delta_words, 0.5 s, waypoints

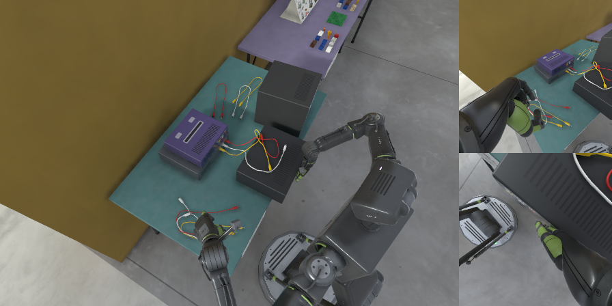R 428 1286 605, 65 66 -38, -57 75 34, 28, tips 55 104 75, 26 141 100, 5 152 104, -17 142 101, -40 122 85. L -48 970 284, 30 91 30, 70 1 -71, 11, tips 18 -28 106, 17 -66 108, 7 -43 74, -10 -40 66, -21 -40 59. Base. Camera 1391, 0 86 51, 100 0 0

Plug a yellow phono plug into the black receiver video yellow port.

R left 28 up 7 away 16 tipaway 2 tipleft 3 open 6t500500500i500502496m500513480r500503495l500500500 L left 2 down 1 away 1 tipaway 0 open 1t500500500i500500500m500500500l500500500 B500500500
